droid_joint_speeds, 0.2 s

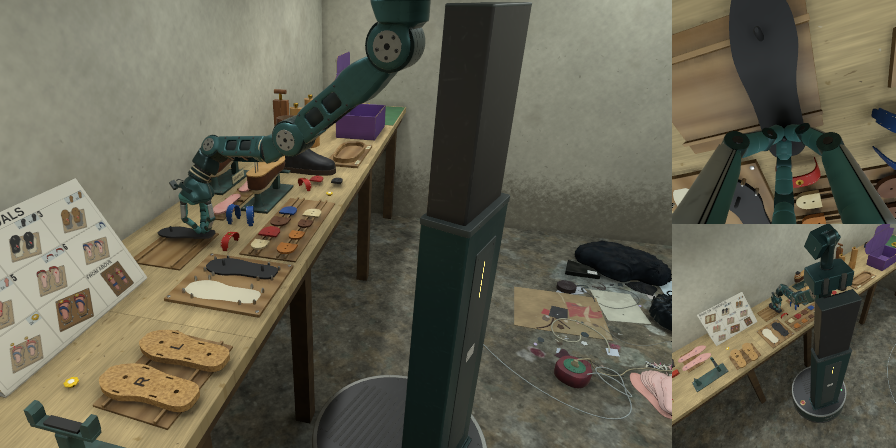R joints -12 43 40 36 -63 113, 611 168 848, 0 0 -100, -39 -92 0, 1, tips 0 -8 152, 8 4 152, -8 5 151. Torso joints 738. Base. Camera -455 921 1465, 54 -72 -44, -80 -60 0

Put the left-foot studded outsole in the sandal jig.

[-0.10, -0.43, 1.23, -0.22, -0.60, 0.58, 0.92, 0.000, 0.000, 0.000, 0.000, 0.000, 0.000, 0.000, 0.000, 0.000, 0.000, 0.000, 0.000, 0.00]
